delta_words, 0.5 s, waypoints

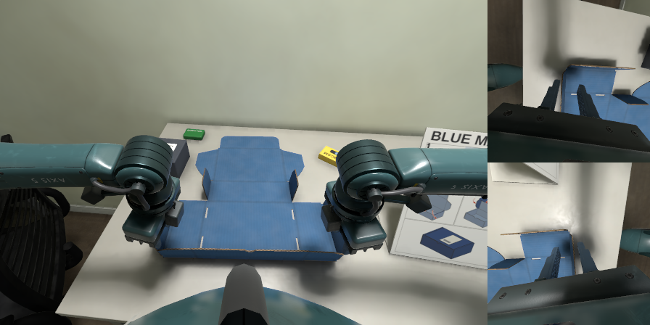R 195 409 211, 19 98 6, 12 4 -99, 34. L -167 410 224, -19 98 7, 18 -4 98, 34. Base. Head 0 44. Camera 533, 0 70 72, 100 0 0

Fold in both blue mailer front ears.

R near 11 tipaway 1 cw 8 tipright 1 L left 1 near 16 tipaway 1 ccw 9 tipleft 1
